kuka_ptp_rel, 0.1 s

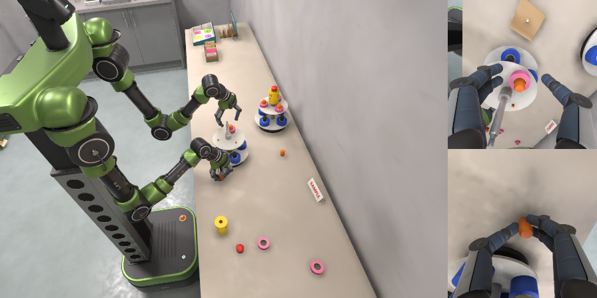R joints -32 -3 113 -17 -74 -155, 452 -28 22, 0 0 -100, -99 -11 0, 10, tips 0 -12 142, 12 14 145, -12 15 146. L joints -8 13 124 -15 -99 -164, 525 189 179, -1 0 -100, 96 27 -1, 64, tips 0 41 145, 12 -40 147, -12 -40 147. Torso joints 646. Base. Camera 439 -803 1044, 3 68 -73, 99 -13 -7

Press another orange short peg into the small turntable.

R: GRIP(0.0)
L: GRIP(64.7)
